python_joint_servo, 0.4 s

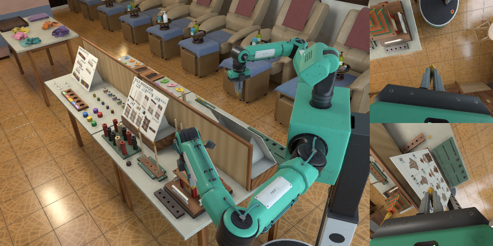R joints 116 72 -101 122 -76 97 -79, 454 -359 1285, 1 0 -100, -79 -62 -1, 8. L joints 106 70 -93 121 101 -98 -91, 464 344 1268, 0 0 -100, -61 80 0, 8. Torso joints 820. Base. Camera 103 1170 2166, 33 -75 -57, -93 -36 -7
right.servo_j([2.027, 1.262, -1.762, 2.121, -1.331, 1.700, -1.376])
right.gripper.move(0.008)
left.servo_j([1.855, 1.221, -1.621, 2.112, 1.770, -1.704, -1.589])
left.gripper.move(0.008)
torso.move(0.820)
base.move(0.000, 0.000, 0.000)

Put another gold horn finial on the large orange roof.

right.servo_j([2.028, 1.263, -1.761, 2.123, -1.330, 1.701, -1.375])
right.gripper.move(0.000)
left.servo_j([1.777, 0.988, -1.669, 2.008, 1.701, -1.588, -1.574])
left.gripper.move(0.000)
